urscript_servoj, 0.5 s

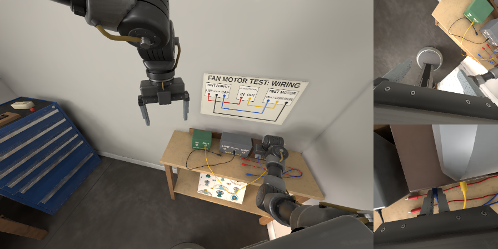R joints 23 16 40 74 -16 -87 1, 514 -601 58, 22 -12 -97, -47 -89 0, 11. L joints 144 -7 -120 91 -50 53 -167, 455 -25 526, 0 0 -100, 0 -100 0, 110. Torso joints 866. Camera 131 -18 771, 74 -17 -65, -22 -98 0
servoj([0.3934, 0.2836, 0.6928, 1.2851, -0.2828, -1.5182, 0.0240]) # right
rq_move(229) # right
servoj([2.5210, -0.1141, -2.0951, 1.5924, -0.8667, 0.9276, -2.9193]) # left
rq_move(0) # left
set_torso([0.866])

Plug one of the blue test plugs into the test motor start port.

servoj([0.3829, 0.2737, 0.7024, 1.3150, -0.2851, -1.5214, 0.0226]) # right
rq_move(254) # right
servoj([2.5225, -0.1106, -2.0926, 1.5980, -0.8669, 0.9255, -2.9169]) # left
